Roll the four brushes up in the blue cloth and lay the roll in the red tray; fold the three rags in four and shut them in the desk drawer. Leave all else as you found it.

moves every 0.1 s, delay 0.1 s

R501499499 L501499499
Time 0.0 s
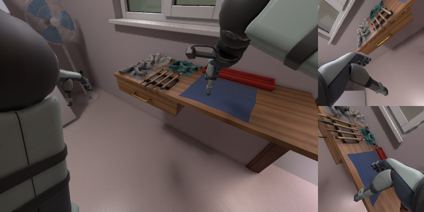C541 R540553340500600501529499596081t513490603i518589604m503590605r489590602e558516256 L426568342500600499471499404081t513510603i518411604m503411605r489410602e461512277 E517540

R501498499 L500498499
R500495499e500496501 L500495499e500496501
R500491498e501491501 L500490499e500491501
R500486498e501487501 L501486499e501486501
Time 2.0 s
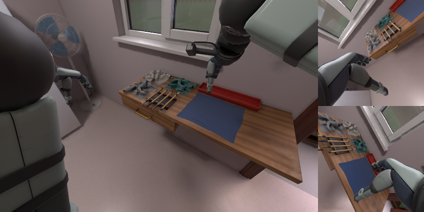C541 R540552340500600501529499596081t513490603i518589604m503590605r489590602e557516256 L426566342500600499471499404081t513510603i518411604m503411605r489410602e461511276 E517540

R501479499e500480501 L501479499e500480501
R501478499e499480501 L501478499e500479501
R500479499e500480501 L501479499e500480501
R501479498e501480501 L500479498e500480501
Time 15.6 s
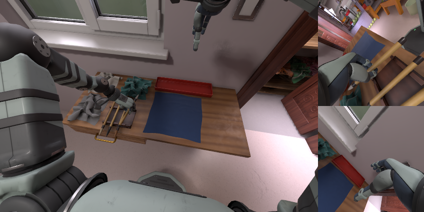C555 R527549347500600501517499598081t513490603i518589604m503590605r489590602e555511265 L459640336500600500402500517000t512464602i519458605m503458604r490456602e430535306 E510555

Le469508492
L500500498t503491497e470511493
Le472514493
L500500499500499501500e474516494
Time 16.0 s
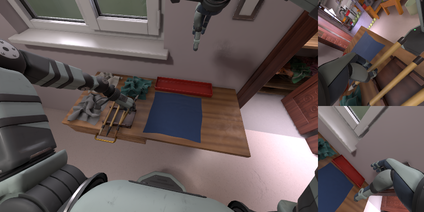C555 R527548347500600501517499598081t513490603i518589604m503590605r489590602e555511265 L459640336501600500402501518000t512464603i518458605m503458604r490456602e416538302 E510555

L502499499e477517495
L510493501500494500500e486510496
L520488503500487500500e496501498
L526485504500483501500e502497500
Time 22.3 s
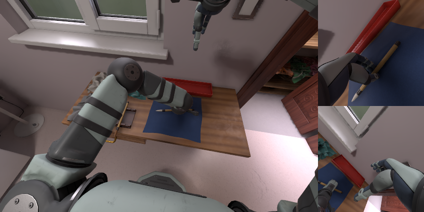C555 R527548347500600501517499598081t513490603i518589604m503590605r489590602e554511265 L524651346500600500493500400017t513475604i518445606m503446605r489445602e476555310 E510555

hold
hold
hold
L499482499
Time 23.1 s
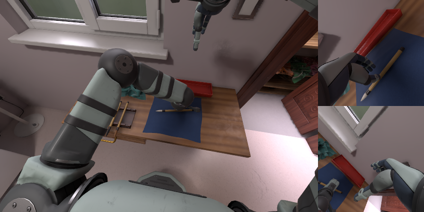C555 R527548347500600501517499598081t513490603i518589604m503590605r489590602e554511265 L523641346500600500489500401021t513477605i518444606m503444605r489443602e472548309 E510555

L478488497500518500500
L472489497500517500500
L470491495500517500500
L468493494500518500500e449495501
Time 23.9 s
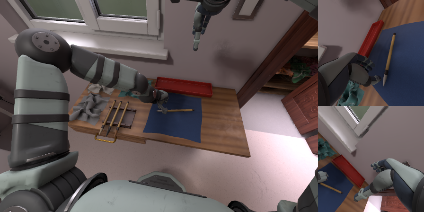C555 R527548347500600501517499598081t513490603i518589604m503590605r489590602e555511265 L501634343500600500441501419028t513481605i518441606m503441605r489440602e436539309 E510555

L471500494499518501500
L470500493499518500500
L469499493500518500500
L468499492500518500500
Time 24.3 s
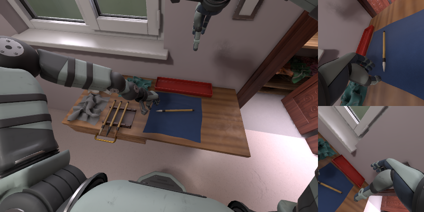C555 R527548347500600501517499598081t513490603i518589604m503590605r489590602e555511265 L489634341500600500422500437028t513481605i518441606m503441605r489440602e418541305 E510555

L469500492500517501500
L469500492500517501500
L469499493500518500500e476508485
L468499493500518500500
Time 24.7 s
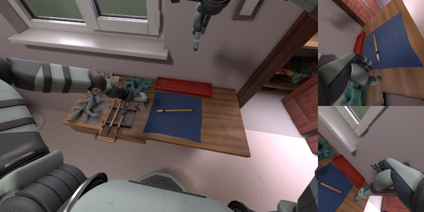C555 R527548347500600501517499598081t513490603i518589604m503590605r489590602e555511265 L477634339500600500410500456028t513481605i518441606m503441605r489440602e405543298 E510555

L469500492500517501500
L471499492500517501500
L473499493500517500500
L474499494500518500500
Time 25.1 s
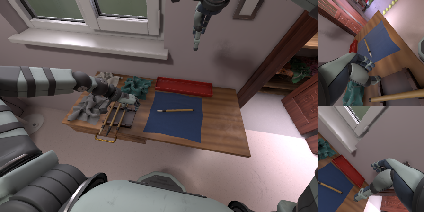C555 R527548347500600501517499598081t513490603i518589604m503590605r489590602e555511265 L462633336500600500401500484028t513481605i518441606m503441605r489440602e398545292 E510555

L475502495500518501500
L478514496500516501500
L481525497500514501500
L489519498500508501500
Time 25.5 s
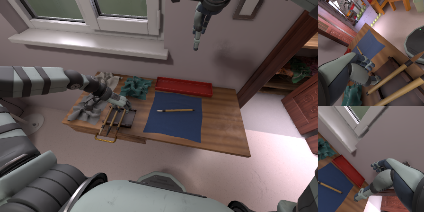C555 R527548347500600501517499598081t513490603i518589604m503590605r489590602e555511265 L452634334501600500400501507028t513481605i518441606m503441605r489440602e397545291 E510555

hold
L501500498500500500500
L501499498
hold
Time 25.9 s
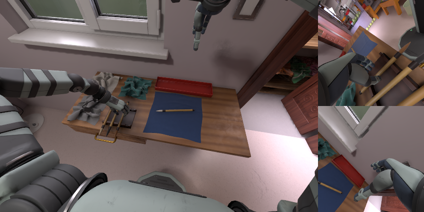C555 R527548347500600501517499598081t513490603i518589604m503590605r489590602e555511265 L448641333500600500401500517028t513481605i518441606m503441605r489440602e398546293 E510555

hold
hold
L502499499
hold
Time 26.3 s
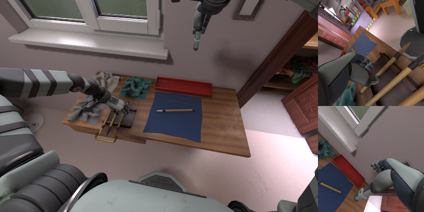C555 R527548347500600501517499598081t513490603i518589604m503590605r489590602e555511265 L448641333500600500401500517028t513481605i518441606m503441605r489440602e398546294 E510555

hold
hold
L501506498
L501512498
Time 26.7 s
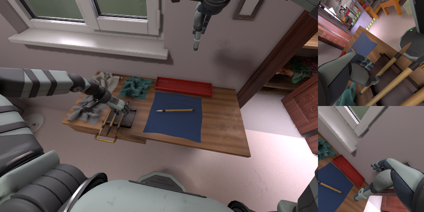C555 R527548347500600501517499598081t513490603i518589604m503590605r489590602e555511265 L449641333500600500401500517028t513481605i518441606m503441605r489440602e398546294 E510555

L500515499501501500500
L500514499
L500509499
hold
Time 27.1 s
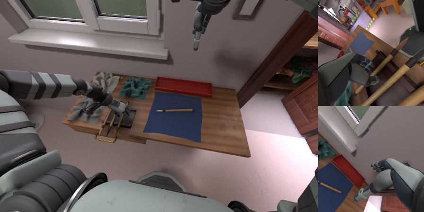C555 R527548347500600501517499598081t513490603i518589604m503590605r489590602e555511265 L449647333500600500402500517028t513481605i518441606m503441605r489440602e399549296 E510555

hold
hold
hold
Lt500496500i500503500m500502500r500502500
Lt500493500i500506500m500505500r500506500
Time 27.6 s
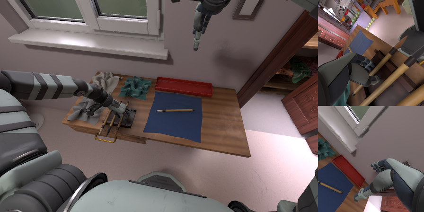C555 R527548347500600501517499598081t513490603i518589604m503590605r489590602e555511265 L448648333500600500402500517028t513481605i518441606m503441605r489440602e399550296 E510555

Lt500493500i500506500
Lt500494500i500506500m500505500r500506500
Lt500495500i500506500m500505500r500506500
Lt500495500i500506500m500505500r500506500
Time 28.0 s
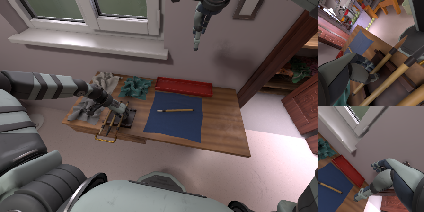C555 R527548347500600501517499598081t513490603i518589604m503590605r489590602e555511265 L448648333500600500402500517013t513473605i518448606m503447605r489447602e399550296 E510555

Lt500494500i500507500m500505500r500506500
Lt500499499i500502499m500505500r500506500
Lm500506500r501501499
Lt500493498i500505498m500501499r501503499
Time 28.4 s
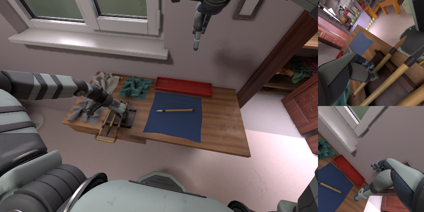C555 R527548347500600501517499598081t513490603i518589604m503590605r489590602e555511265 L448648333500600500402500517008t513472606i518452606m503452606r489452603e399550296 E510555

Lt500487497i499507499
Lr500502499
Lm501502499r500503499
Li500507497
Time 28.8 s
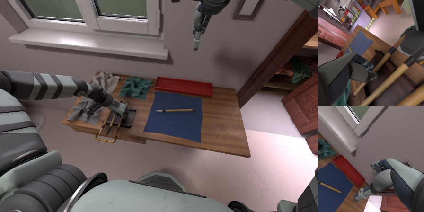C555 R527548347500600501517499598081t513490603i518589604m503590605r489590602e555511265 L448648333500600500402500517006t513471605i517453606m503452605r489452603e399550296 E510555

Lt501490497
hold
hold
L501491499
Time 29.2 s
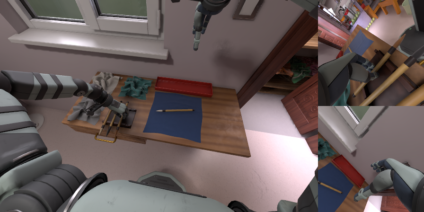C555 R527548347500600501517499598081t513490603i518589604m503590605r489590602e555511265 L448648333500600500402500517005t513471605i518454606m504452605r489453603e399550296 E510555

L501483499e497494494
L501479499e496492492
L501480498e497492493
L500488499
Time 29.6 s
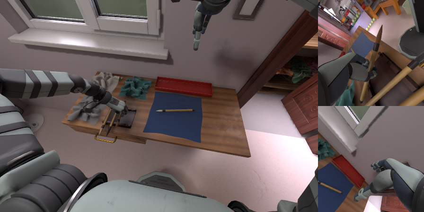C555 R527548347500600501517499598081t513490603i518589604m503590605r489590602e555511265 L449641333500600500402500517000t513465604i518457605m504454605r489455602e398547294 E510555

L500496499r500501500
hold
L501499499
L501498499t501493498i499505499r500501499
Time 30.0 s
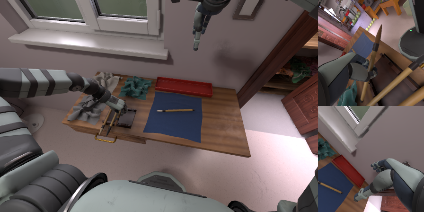C555 R527548347500600501517499598081t513490603i518589604m503590605r489590602e555511265 L448640333500600500402500517000t513465604i518457605m504454605r489456602e398546293 E510555

L502493499t501487495i499508497m500502499r500502499
L503488499t502487494i499509496
L504486499t501493498i500506498m500501500r500501500
L503486500t502496499
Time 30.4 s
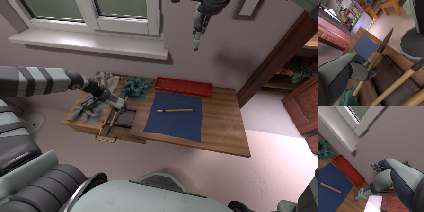C555 R527548347500600501517499598081t513490603i518589604m503590605r489590602e555511265 L449637333500600500402500518000t512462603i517457605m504455604r489457601e398545292 E510555

L503486500
L503486500
L503491499500500501500t502494498i499506498
hold
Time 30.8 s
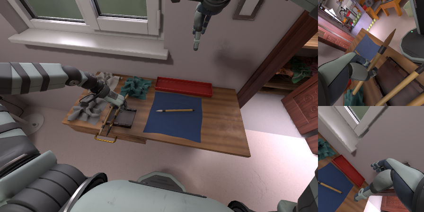C555 R527548347500600501517499598081t513490603i518589604m503590605r489590602e555511265 L450631334500600500402500517000t512464603i518457605m504455604r489457602e398542290 E510555

hold
hold
L513498500500493500500
L527497501500487499500
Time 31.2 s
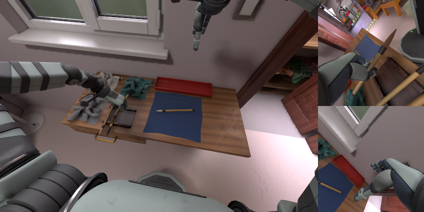C555 R527548347500600501517499598081t513490603i518589604m503590605r489590602e555511265 L451631334499600500401499516000t512464604i518457606m504455604r489457602e398542290 E510555

L533497501500485499500t503494498
L532497500500485500500
L530498500501485500500
L529498501501485499500
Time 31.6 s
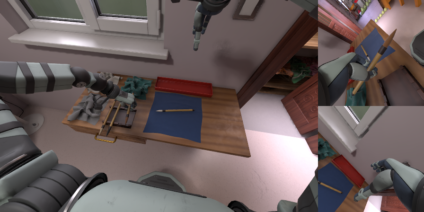C555 R527548347500600501517499598081t513490603i518589604m503590605r489590602e555511265 L462630335500600499400500497000t512464604i518457606m504455604r489457602e399542292 E510555

L528498501500485499500
L527499500500485499500
L525500500501484500500
L524500501501484500500i499507497e514500511
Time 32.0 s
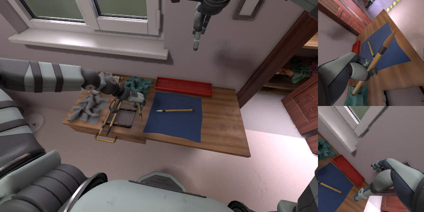C555 R527548347500600501517499598081t513490603i518589604m503590605r489590602e555511265 L475630335501600500404500472000t512464604i518457606m504455604r489457602e404541295 E510555

L523500501500485500500
L523500501500485500500
L522501500500485500500
L522501500501485499500
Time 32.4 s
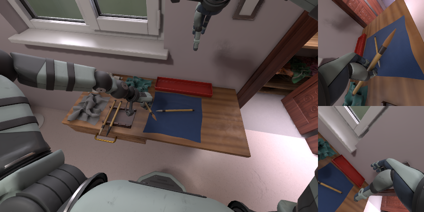C555 R527548347500600501517499598081t513490603i518589604m503590605r489590602e555511265 L485631336500600500413500451000t512464604i518457605m504455604r489457602e411540300 E510555

L521502501501485500500
L521502501500485500500
L520503501500485500500
L520503500501485500500
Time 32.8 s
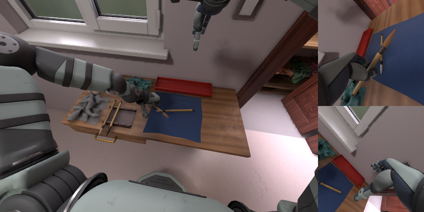C555 R527548347500600501517499598081t513490603i518589604m503590605r489590602e555511265 L492632337500600500424500435000t512464604i518457605m504455604r489457602e421538305 E510555

L521503500501485500500
L520503500500485500500
L520504501500484500500
L520505500500484500500
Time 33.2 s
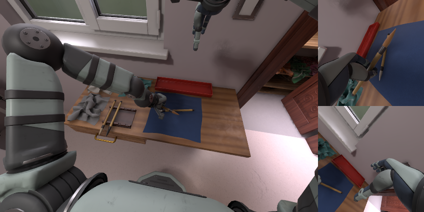C555 R527548347500600501517499598081t513490603i518589604m503590605r489590602e554511265 L502634338500600500443500418000t512464604i518457605m504455604r489457602e436536308 E510555

L520506500500485500500
L520506500500485499500
L520508500500485499500
L521510499501486500500
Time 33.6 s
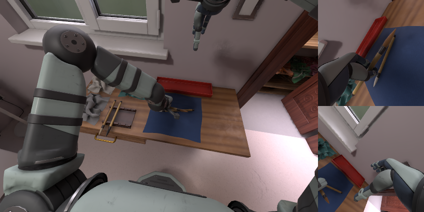C555 R527548347500600501517499598081t513490603i518589604m503590605r489590602e554511265 L510637338500600500463500407000t512464604i518457605m504455604r489457602e453537309 E510555

L521517499501488500500
L520521498500490500500
L512515498500494500500
L504505499t503494498
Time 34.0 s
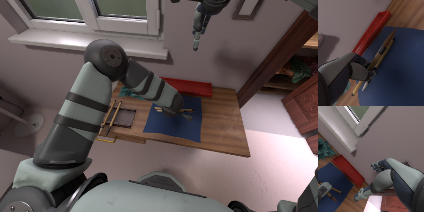C555 R527548347500600501517499598081t513490603i518589604m503590605r489590602e554511265 L518644338500600500479500402000t512464604i518457605m504455604r489457602e468544309 E510555

hold
hold
hold
hold
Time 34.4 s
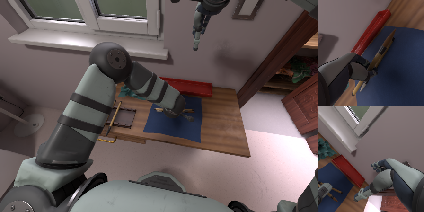C555 R527548347500600501517499598081t513490603i518589604m503590605r489590602e554511265 L519645338500600500480500402000t512464604i518457605m504455604r489457602e471545309 E510555

L499500499
L498500499
hold
hold
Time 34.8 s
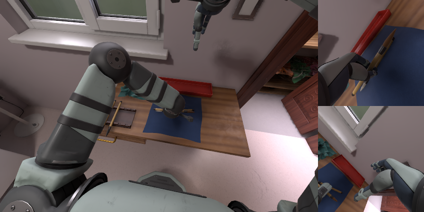C555 R527548347500600501517499598081t513490603i518589604m503590605r489590602e554511265 L518645338500600500480500402000t512464604i518457605m504455604r489457602e470545309 E510555

hold
L501503498
L501507496
L502508495500501500500
L502508495
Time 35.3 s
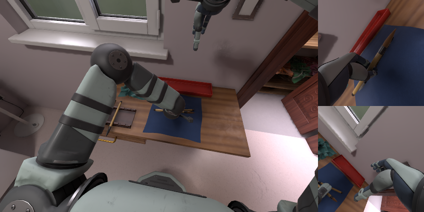C555 R527548347500600501517499598081t513490603i518589604m503590605r489590602e554511265 L519646338500600500480500402000t512464604i518457605m504455604r489457602e471546309 E510555

L501509495500501500500
L501508495
L501504497t504494498
Le497505503
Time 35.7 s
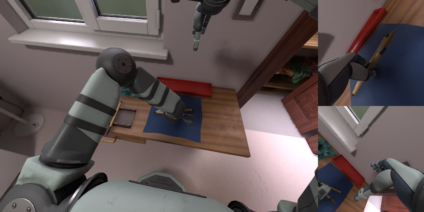C555 R527548347500600501517499598081t513490603i518589604m503590605r489590602e554511265 L519650336500600500478500402000t512464604i518457605m504455604r489457602e473549310 E510555

L499500499
hold
Lt502495498i500505498
Lt501498500i500502500
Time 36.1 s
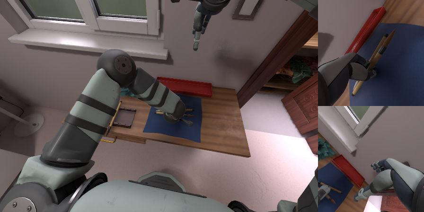C555 R527548347500600501517499598081t513490603i518589604m503590605r489590602e554511265 L520651336500600500478500402000t513464604i518457605m504455604r489457602e472550310 E510555

Lt500501500i500499500
Lm500499500r500499500
Li500499499m500498500r500498500
Lt500501500r500498500
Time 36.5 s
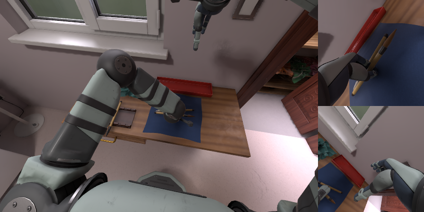C555 R527548347500600501517499598081t513490603i518589604m503590605r489590602e554511265 L520651336500600500478500402000t512465604i518456606m504455604r489457602e472550310 E510555

Lt500503500i500497500m500496500r500496500
Lt500507500i500492500m500493500r500492500
Lt500509500i500490500m500492500r500491500
Lt500508501m500495501r500492501
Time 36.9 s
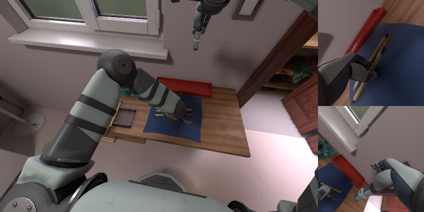C555 R527548347500600501517499598081t513490603i518589604m503590605r489590602e554511265 L520651336500600500478500402004t512468604i518452605m504450604r489452602e472550310 E510555

hold
hold
Lm500499500
hold
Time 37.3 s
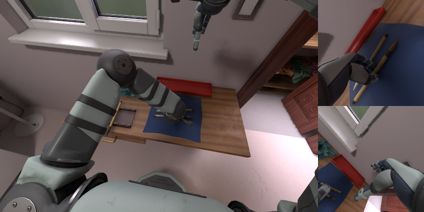C555 R527548347500600501517499598081t513490603i518589604m503590605r489590602e554511265 L520651336500600500478500402018t512476605i518445605m504445605r489445602e472550310 E510555

hold
hold
L500497499
L500483499500501500500
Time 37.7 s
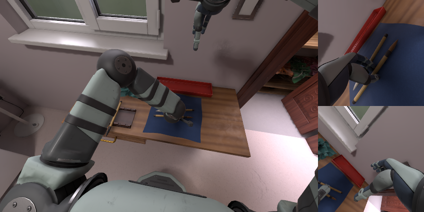C555 R527548347500600501517499598081t513490603i518589604m503590605r489590602e554511265 L520651336500600500478500402019t512476605i518445605m504445605r489444602e472550310 E510555

L499469499499503500500t500501499i500499500m500499500r500499500
L493470500499508500500t500505499i500496500m500496500r500496500
L487479500500514500500
L477485500500517500500t500503500
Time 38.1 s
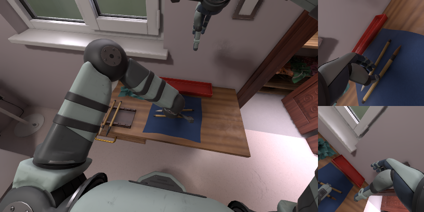C555 R527548347500600501517499598081t513490603i518589604m503590605r489590602e554511265 L519641336500600499473499404022t512478604i518443605m504443605r489443602e467543309 E510555

L470487501500517500500
L464489501500517500500
L460491500500518500500
L459493500500518500500
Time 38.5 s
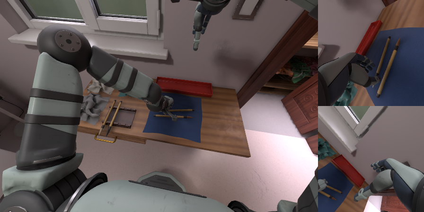C555 R527548347500600501517499598081t513490603i518589604m503590605r489590602e554511265 L509636336500600500452500412027t512481604i518441605m504441605r489440602e447537309 E510555

L461495500500517500500e440508491
L464498500500517500500
L465500500500518501500
L465500499500518501500
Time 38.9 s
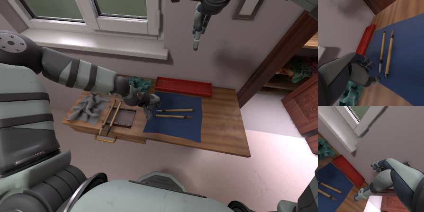C555 R527548347500600501517499598081t513490603i518589604m503590605r489590602e555511265 L491633337501600500429500429028t512481604i518441605m504441605r489440602e422539305 E510555

L464499499500518500500
L463499498500518500500
L463500498500518501500
L463500498500517501500
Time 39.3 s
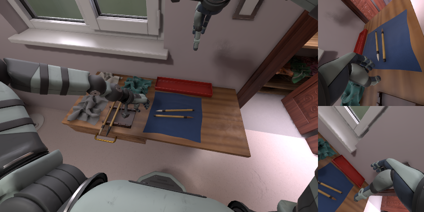C555 R527548347500600501517499598081t513490603i518589604m503590605r489590602e555511265 L477633337501600500415501448028t512481604i518441605m504441605r489440602e404543297 E510555

L463499499500517501500
L464499499500518501500e484507487
L465499498500518501500
L467500498500517500500
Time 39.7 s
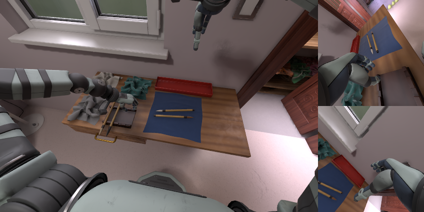C555 R527548347500600501517499598081t513490603i518589604m503590605r489590602e555511265 L459633336500600500403500475028t512481604i518441605m504441605r489440602e395545290 E510555

L469499498500517500500
L472500498500517501500
L475503498500517501500
L478516498500515501500
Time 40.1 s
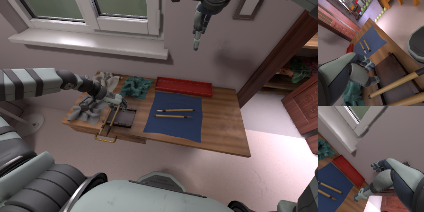C555 R527548347500600501517499598081t513490603i518589604m503590605r489590602e555511265 L446634336501600500400501500028t512481604i518441605m504441605r489440602e393545287 E510555

L481528498499512501500
L489522499499507501500
L497508499
L501499499501500500500
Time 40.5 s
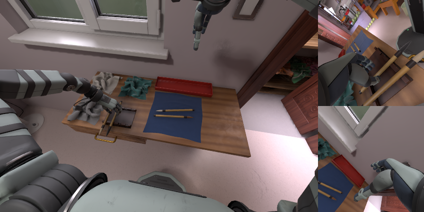C555 R527548347500600501517499598081t513490603i518589604m503590605r489590602e555511265 L438642336500600499402500517028t512481604i518441605m504441605r489440602e396548292 E510555

L501498498
L501499499
L501504500
L501508500
